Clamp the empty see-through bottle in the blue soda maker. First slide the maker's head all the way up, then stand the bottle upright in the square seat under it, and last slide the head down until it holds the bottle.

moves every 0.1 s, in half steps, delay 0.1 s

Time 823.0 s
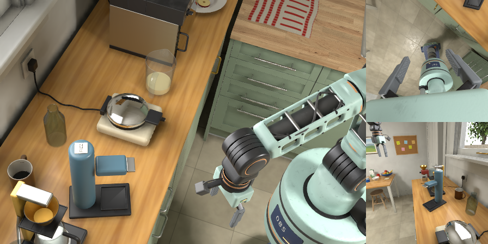C551 R560756388500600500453500588080e642678431

hold
R494504507499502503500
R482510515498502505500
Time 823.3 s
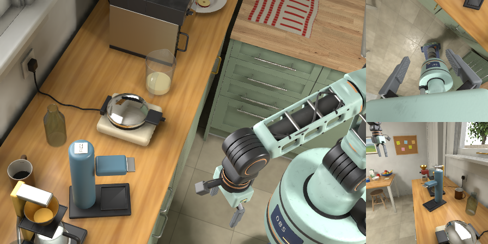C551 R560756388500600500453500588080e642678431

R464522533495506508500
R444536550492508514500
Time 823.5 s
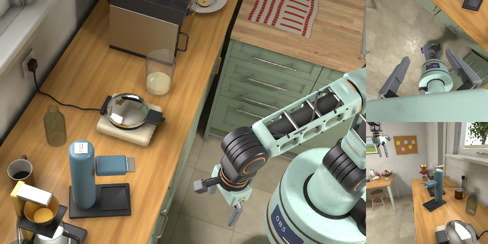C551 R557758390497600499454500589080e642678431

R428546562490512519500
R418552570490512523500
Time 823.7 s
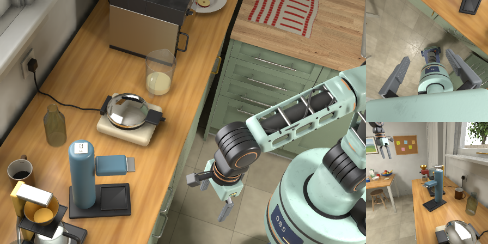C551 R551762396492600496457500590080e641678432

R416552576490514523500
R414554576490514525500
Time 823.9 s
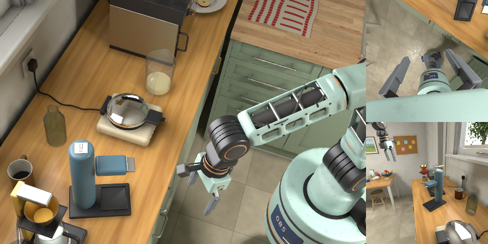C551 R543767403484599493461500592080e638679432

R412554577490514525500
R412554577490512525500
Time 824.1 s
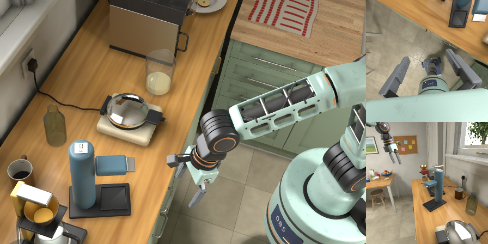C551 R535772410477597491465500594080e635680433

R413552579490512525500
R413552579493514526500
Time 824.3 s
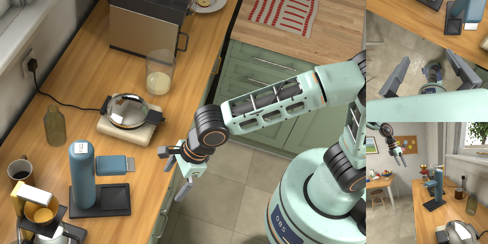C551 R527777417469594489468500595080e631681433

R413552579493514526500
R413552579493514526500
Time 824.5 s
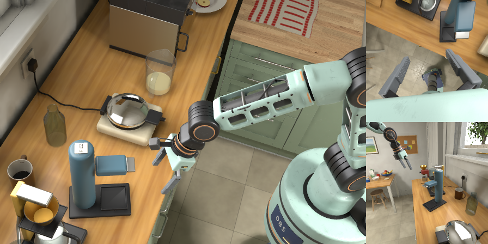C551 R519782424461591489473500596080e626682434

R411552580493514526500
R413552579493514526500
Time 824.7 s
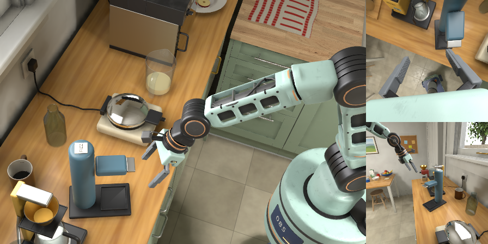C551 R511787431453588489477500597080e620685437

R416550577495514526500
R419546574497512525500
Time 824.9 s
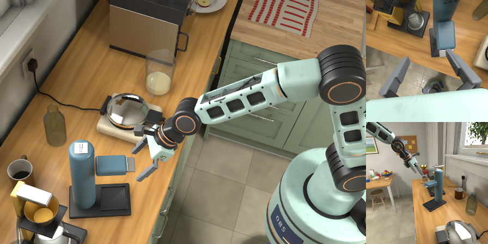C551 R503792439446584490481500598080e613688441

R432538563497510520500
R449528545498508516500
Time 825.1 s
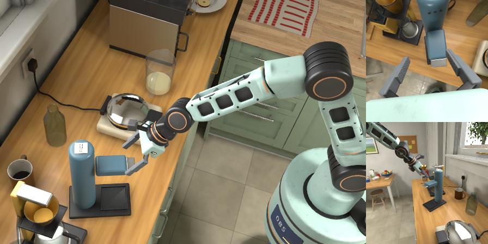C551 R496796445440580491485500599080e608691447

R471514526498504511500
R488506509
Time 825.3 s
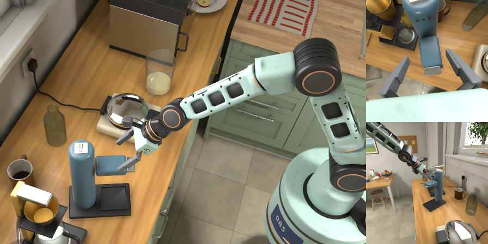C551 R493798448437577492487500599080e605693451

R497500503
hold
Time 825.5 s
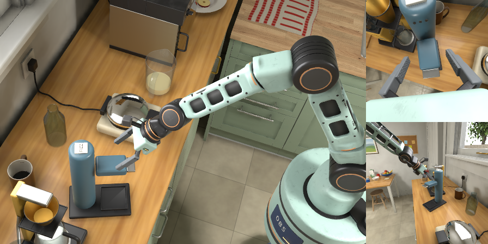C551 R492798449436577492487500599080e605693452

hold
R499500498
R490512497
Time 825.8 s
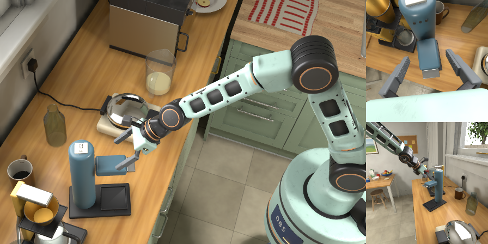C551 R492798449436577491487500599080e605693452

R476526494
R461544494
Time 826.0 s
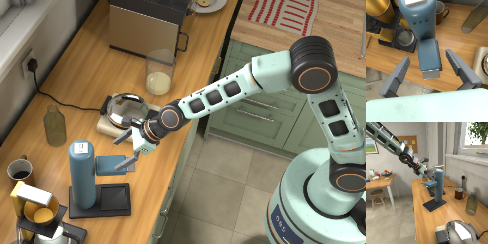C551 R491800448436577492486500599080e603695453

R450554494
R452556493
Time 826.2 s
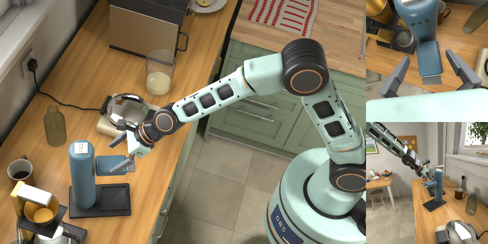C551 R486805448436577491486500599080e598699453

R457550493
R464542495
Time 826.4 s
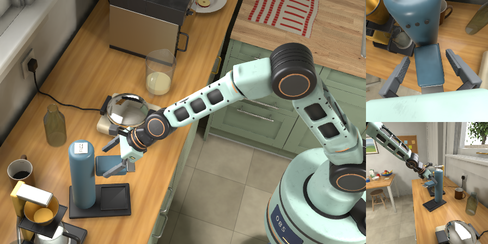C551 R482810447436577491486500599080e593703453

R471534496
R482520498
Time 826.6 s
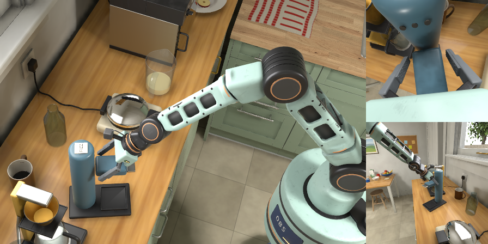C551 R479814447436577491486500599080e589706453

R493508498
hold
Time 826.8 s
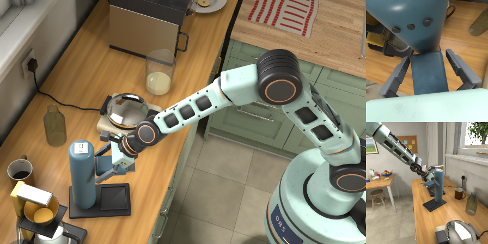C551 R478815447436577491486500599080e588707453

R502500499500500500460
R501500502500500500460
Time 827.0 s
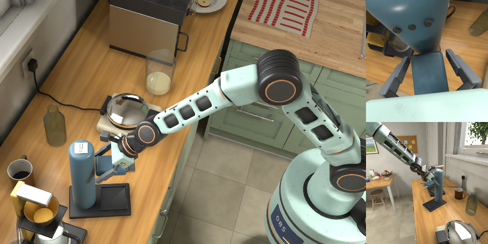C551 R478815446436577491486500599080e588707453

R501500502500500500460
R500498500500500500460
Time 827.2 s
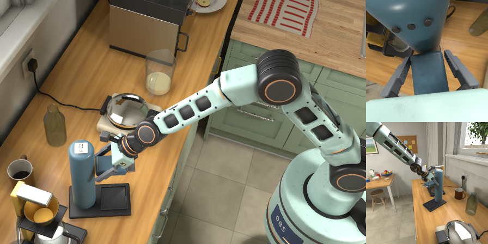C551 R478815447436577492487500599059e588707453

R500498500500500500490
R502498499500500500490
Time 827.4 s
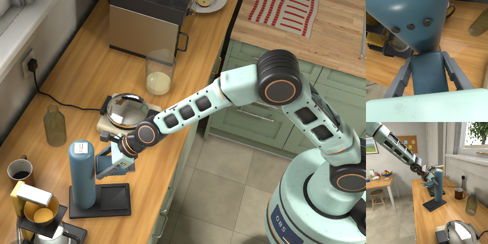C551 R478815447436577492487500599059e588707453

R502496499500500500490
R500486500
R500472500
R500456500
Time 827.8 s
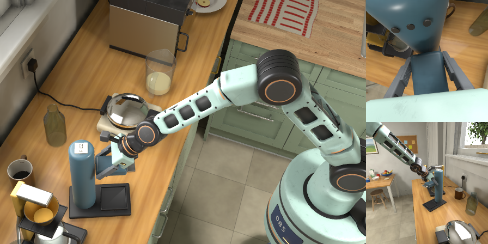C551 R478815447436577492487500599059e589707452

R502446499
R502448499
